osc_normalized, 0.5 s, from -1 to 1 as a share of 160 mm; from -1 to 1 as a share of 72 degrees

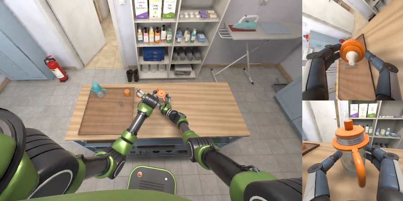R 682 16 67, 93 35 -6, 35 -93 10, 51, tips 0 -34 145, 12 33 146, -12 34 146. L 617 165 158, 68 59 -43, -6 -54 -84, 52, tips 0 35 145, 12 -34 147, -12 -34 146. Base. Camera 103 10 907, 53 8 -84, 15 -99 0

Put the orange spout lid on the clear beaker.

[0.000, 0.000, 0.000, 0.000, 0.000, 0.000, 0.43, 0.000, 0.000, 0.000, 0.000, 0.000, 0.000, 0.000, 0.000, 0.000, 0.086, -0.228, 0.030, -0.342, -0.075, 0.311, 0.40, 0.000, 0.000, 0.000, 0.000, 0.000, 0.000, 0.000, 0.000, 0.000, 0.000, 0.000, 0.000]
